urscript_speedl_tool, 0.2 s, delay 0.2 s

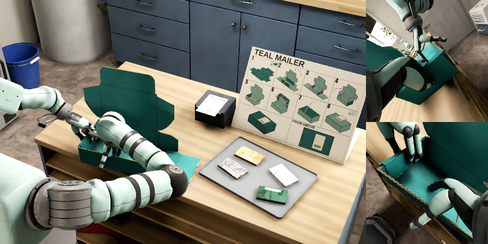R -273 1147 1254, -31 93 -21, 32 31 90, 81, tips 13 -13 102, 17 91 103, 4 90 103. L -350 1133 1339, 24 97 -9, -92 26 30, 4, tips 14 -32 103, 14 -48 104, 4 -50 103. Base. Camera 1178, -1 62 79, 100 2 0

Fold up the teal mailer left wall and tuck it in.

speedl(in_tool([0.000, 0.000, 0.000, 0.00, 0.00, 0.00]), a=5) # right
rq_move(0) # right
set_thumb([0.000, 0.000, 0.000]) # right
set_index([0.000, 0.000, 0.000]) # right
set_middle([-0.003, 0.019, 0.005]) # right
speedl(in_tool([0.002, -0.001, -0.001, 0.00, 0.00, 0.00]), a=5) # left
rq_move(255) # left
set_thumb([0.000, 0.000, 0.000]) # left
set_index([0.000, 0.000, 0.000]) # left
set_middle([0.000, 0.000, 0.000]) # left
set_base([0.000, 0.000, 0.00])
